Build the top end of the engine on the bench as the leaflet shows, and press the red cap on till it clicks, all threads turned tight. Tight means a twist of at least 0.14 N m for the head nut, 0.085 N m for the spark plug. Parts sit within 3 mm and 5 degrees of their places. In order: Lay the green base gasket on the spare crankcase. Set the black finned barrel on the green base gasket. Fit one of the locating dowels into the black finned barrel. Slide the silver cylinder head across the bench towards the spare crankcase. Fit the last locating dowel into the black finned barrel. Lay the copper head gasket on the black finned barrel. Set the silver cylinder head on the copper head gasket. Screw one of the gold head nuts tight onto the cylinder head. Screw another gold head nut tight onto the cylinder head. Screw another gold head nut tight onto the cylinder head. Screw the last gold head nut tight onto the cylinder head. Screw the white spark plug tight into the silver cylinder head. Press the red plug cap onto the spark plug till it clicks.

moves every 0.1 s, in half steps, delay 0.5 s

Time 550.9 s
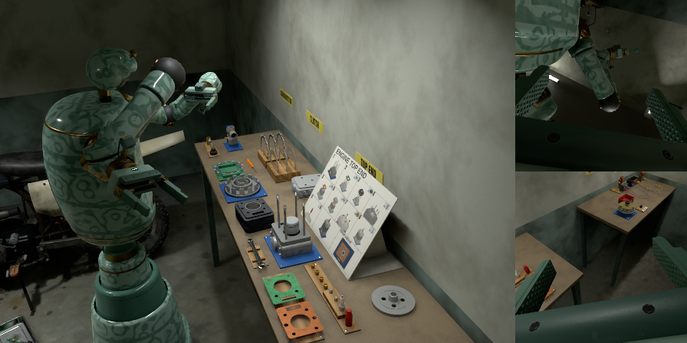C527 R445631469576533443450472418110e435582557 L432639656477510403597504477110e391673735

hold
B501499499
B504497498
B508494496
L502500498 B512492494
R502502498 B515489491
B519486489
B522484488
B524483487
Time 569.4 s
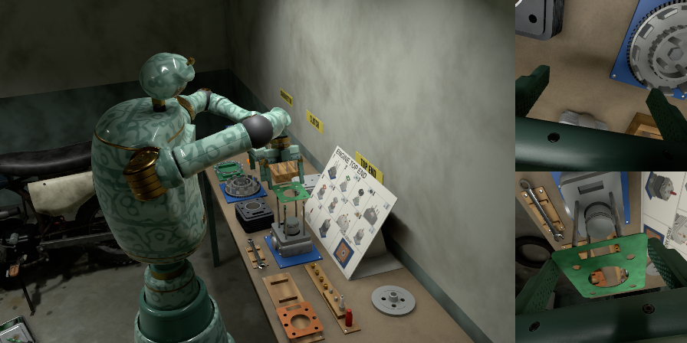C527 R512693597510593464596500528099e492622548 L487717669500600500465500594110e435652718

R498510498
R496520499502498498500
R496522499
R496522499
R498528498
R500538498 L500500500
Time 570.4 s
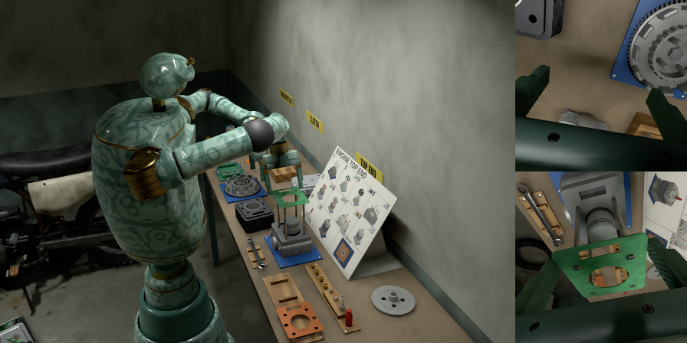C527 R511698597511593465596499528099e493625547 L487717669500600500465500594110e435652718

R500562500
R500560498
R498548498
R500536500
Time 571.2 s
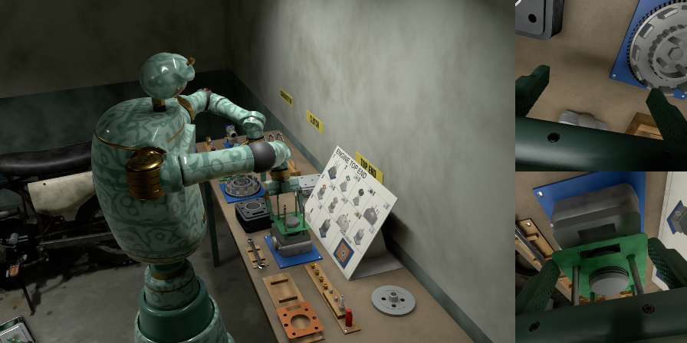C527 R511723597511593464596500528099e493642550 L487717669500600500465500594110e435652718

hold
hold
R500500500500500500511 L494502471
R500494500 L491504443
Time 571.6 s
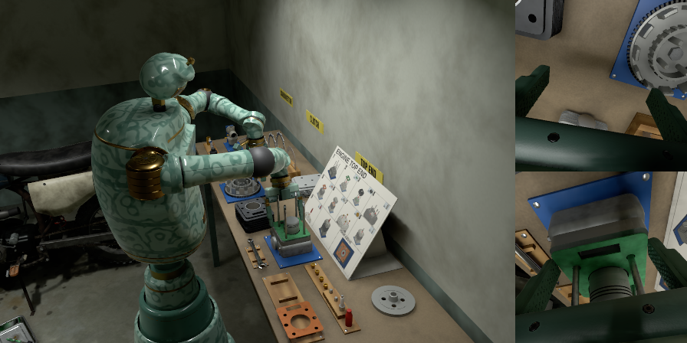C527 R511729597511593465596499528099e492647551 L487717669500600500465500594110e435652718

R497470507 L488506427
R496442511 L486506419
R496412509 L486506417
R497388505 L486510419
R500376500 L485516425500502500500
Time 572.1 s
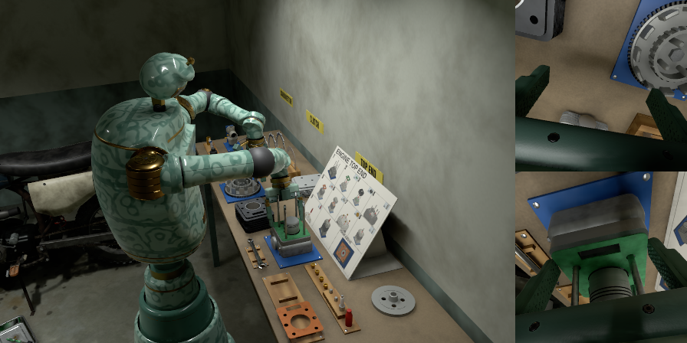C527 R511729597511593465596499528104e492647551 L486717666500600500465500594110e436653717

R502378491502504500500e498424478 L485524434e545536460
R511400463509520494500e510442439 L487532447e537522468
R523430430518538490500 L493536463e524516477
R533466408524552487500 L498524480e510510488
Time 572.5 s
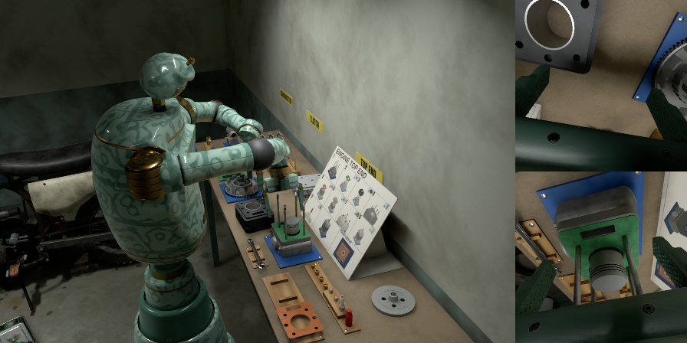C527 R511717598511593465596499528110e493639551 L484719649500600500464500593110e447665711

R537494397528558486500 L498508492
R538506395527558484500
R538508393527558484500 L498498500
R538506393529560484500
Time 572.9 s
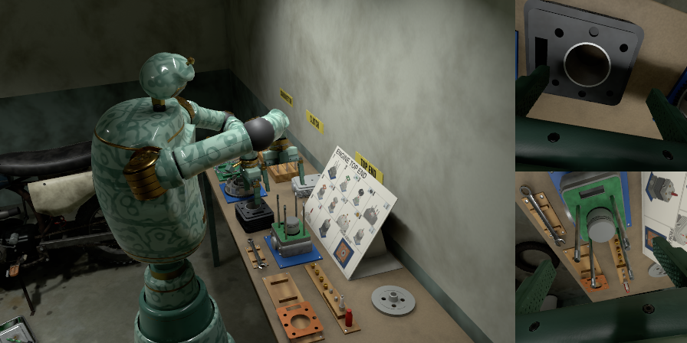C527 R513690593511594469598495518110e495621537 L481726634500600500465500594110e458674701

R538508393529560484460
R540518394527558484460
R539534396527556484460
R536558403526554487460
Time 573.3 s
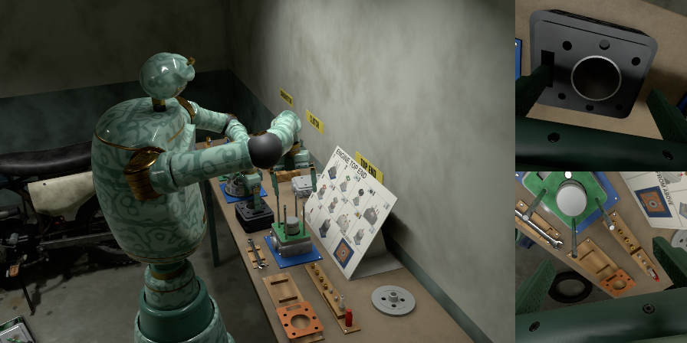C527 R520688574511598483597485479110e497623513 L481728632500600500465500594110e458674701

R534580414522548487460
R529598429518538488485
R522612445515530491500
R516616456513524491500
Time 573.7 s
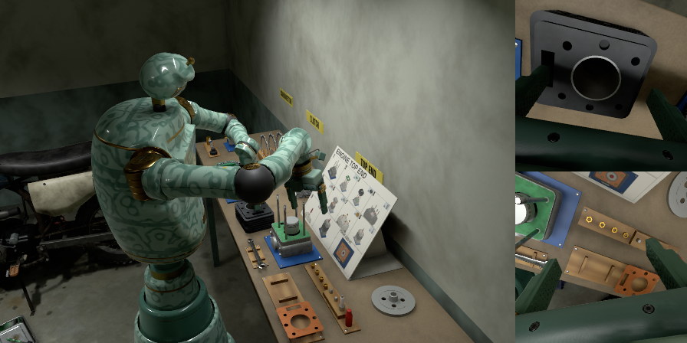C527 R529691550519598499575485436081e489632484 L481728632500600500465500594110e458674701

R515612462511520492500
R510590469507516495500
R506562480505512497500
R504532491
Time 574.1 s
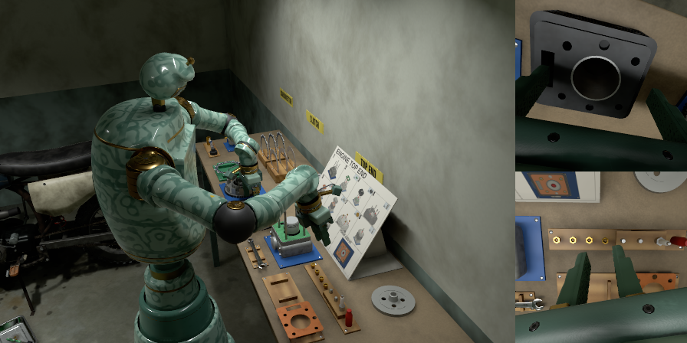C527 R537708531529595508546493411026e478646469 L480728632500600500465500594110e458674701

hold
hold
hold
hold
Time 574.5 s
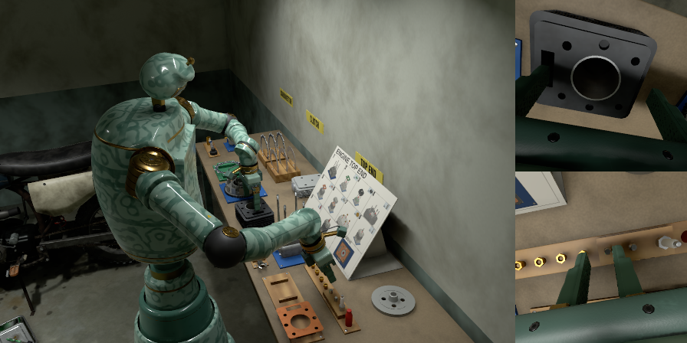C527 R540731523535593510530499405026e472659466 L481728632500600500465500594110e458674701

hold
R500498502
hold
hold
hold
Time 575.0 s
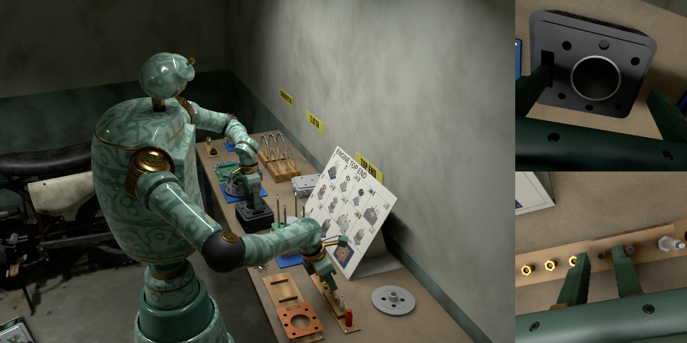C527 R541735521536593511528500404026e472662466 L481728632500600500465500594110e458674701

L500504500
L502508500500500502500e506496499
L502510498e510494498
L502512498500500502500e507496496
L500516500
L500518500
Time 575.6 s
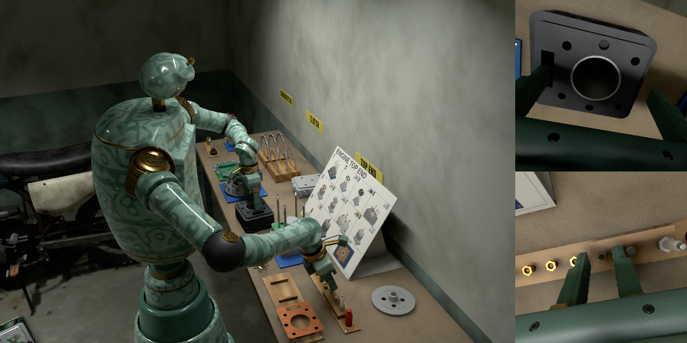C527 R541735522536593511528500404026e472662467 L481728632500600500465500594110e458674701

L498520500
L498518500
L500510500
hold
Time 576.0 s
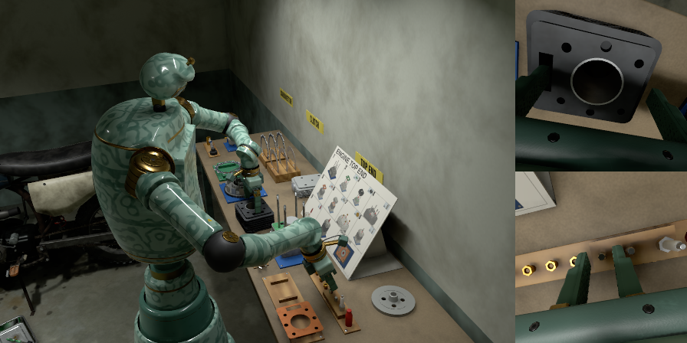C527 R541735522536593511528500404026e472662466 L481731632498600500465499594110e460673700

hold
L498500500500498500460
L498500500500498500460
L498500500500500500490
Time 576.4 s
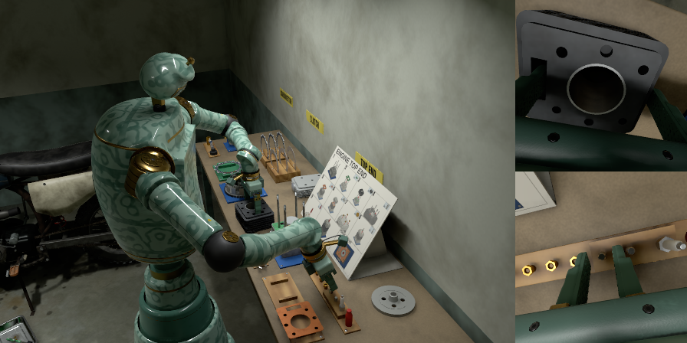C527 R541735522536593511528500404026e472662467 L481735632498600500465499594110e459675700

L500500500500500500490
L500500500500500500490
hold
hold
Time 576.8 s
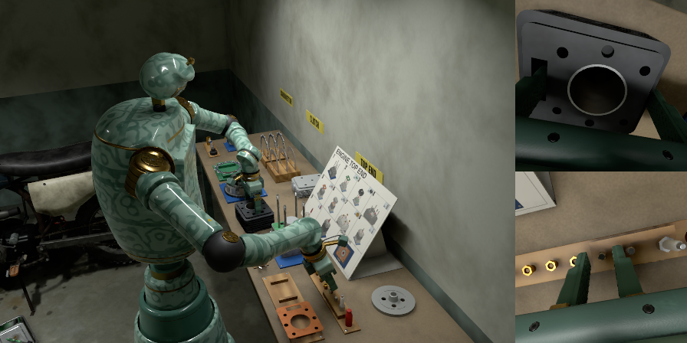C527 R541735522536593511528500404026e472662467 L481735632498600500465499594106e458675700

hold
L500480500
L500460498500502500500
L506438491500510498500
L511416482500520498500
L519402472500532498500
L524398465499542496500
L525404462499548496500
L524416465498554498500
